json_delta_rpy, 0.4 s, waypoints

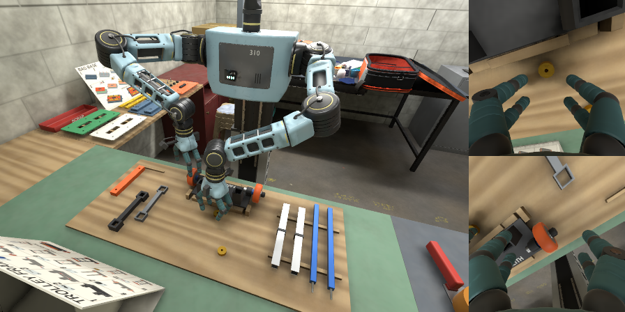R 335 -146 125, 0 -1 -100, -59 -81 1, 97, tips 19 -56 131, 19 57 131, -19 56 131, -19 -56 131. L 457 10 61, 8 -3 -100, 31 95 0, 52, tips 19 34 131, 19 -34 131, -19 -34 131, -19 34 131. Base. Camera 927 222 652, -78 -24 -58, -31 95 3

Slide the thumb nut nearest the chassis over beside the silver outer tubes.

{"right": {"position": {"x": 0.1, "y": 0.5, "z": 0.5}, "rotation": {"roll": -0.3, "pitch": -0.1, "yaw": 0.1}, "thumb": {"thumb_x": 0.0, "thumb_y": -0.2, "thumb_z": 0.3}, "index": {"index_x": 0.0, "index_y": -0.2, "index_z": 0.1}, "middle": {"middle_x": 0.0, "middle_y": 1.0, "middle_z": 0.0}, "ring": {"ring_x": 0.0, "ring_y": -0.7, "ring_z": -0.1}}, "left": {"position": {"x": 0.0, "y": 0.0, "z": -28.0}, "rotation": {"roll": 0.0, "pitch": 0.1, "yaw": -0.6}, "grip": 0.18, "thumb": {"thumb_x": 0.0, "thumb_y": -16.7, "thumb_z": 0.1}, "index": {"index_x": 0.0, "index_y": 16.7, "index_z": 0.2}, "middle": {"middle_x": 0.0, "middle_y": 16.7, "middle_z": 0.2}, "ring": {"ring_x": 0.0, "ring_y": -16.7, "ring_z": 0.2}}, "base": {"forward": 0.1, "left": 0.3, "turn_left": 0.0}}
